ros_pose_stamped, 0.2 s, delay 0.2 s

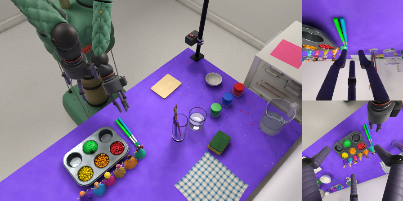R 553 -262 1088, 0 0 -100, 0 100 0, 102. L 591 -131 851, 65 -7 -75, -26 91 -32, 31. Camera 1175 -476 1860, -43 37 -82, 68 73 -2
right_pose: {position: {x: 0.5533, y: -0.2621, z: 1.0884}, orientation: {x: 0.000, y: -1.000, z: -0.001, w: 0.001}}
right_gripper: {position: 0.1019}
left_pose: {position: {x: 0.5906, y: -0.1307, z: 0.8509}, orientation: {x: -0.184, y: 0.918, z: -0.108, w: 0.335}}
left_gripper: {position: 0.0305}

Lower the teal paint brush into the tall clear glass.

right_pose: {position: {x: 0.5532, y: -0.2620, z: 1.0885}, orientation: {x: 0.000, y: -1.000, z: 0.000, w: 0.000}}
left_pose: {position: {x: 0.5941, y: -0.1421, z: 0.8019}, orientation: {x: -0.188, y: 0.912, z: -0.115, w: 0.347}}
